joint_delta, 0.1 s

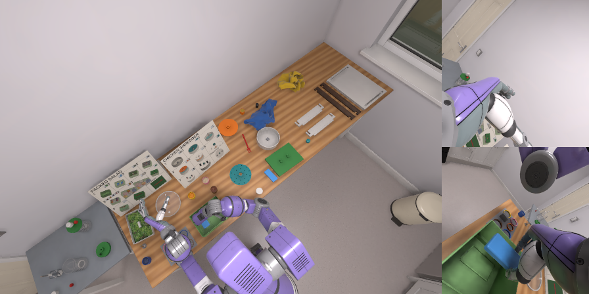R joints 60 13 -43 110 51 -86 -34, 442 67 131, 29 1 -96, -2 100 0, 22, tips 15 21 124, 15 71 125, 6 45 63, -11 43 56. L joints 80 9 -11 126 -2 -100 98, 555 150 536, 84 -53 -12, -53 -84 -3, 96, tips 15 12 123, 21 -106 124, 4 -106 125, -13 -107 122. Torso joints 480. Base. Camera 202 -55 1471, 36 -17 -92, -61 -79 -9

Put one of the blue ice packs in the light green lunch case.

R468510486482483542472485t503538486i507462484m500499501r500500500 B500500500
